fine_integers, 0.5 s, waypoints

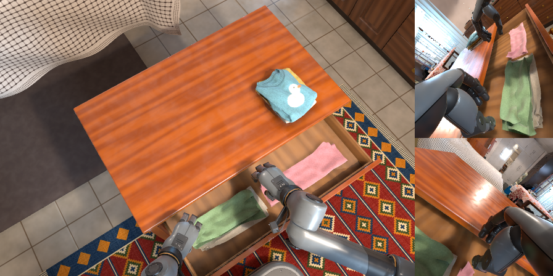R 466 -141 812, 14 0 -99, 99 -2 14, 33, tips 17 21 124, 26 71 125, 6 72 125, -15 72 121. L 463 122 785, 17 -10 -98, -50 85 -18, 31, tips 17 -23 123, 26 -70 125, 6 -71 125, -15 -71 121. Base. Camera 348 119 1834, 31 -18 -93, -53 -85 -1
46611,-14070,81246,21633,21282,1493,3347,1664,2147,12370,2574,7137,12484,560,7150,12462,-1482,7196,12109,46305,12160,78503,-8086,28846,-2202,3052,1682,-2311,12347,2559,-6973,12480,560,-7053,12458,-1471,-7081,12109,0,0,0

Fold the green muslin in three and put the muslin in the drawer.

46613,-14071,81244,21631,21278,1490,3274,1681,2193,12374,2566,7145,12482,560,7124,12457,-1471,7172,12104,45436,10696,74133,-16091,25711,-1771,3059,1667,-2251,12345,2571,-6999,12483,560,-7046,12461,-1468,-7149,12108,-11,0,-4
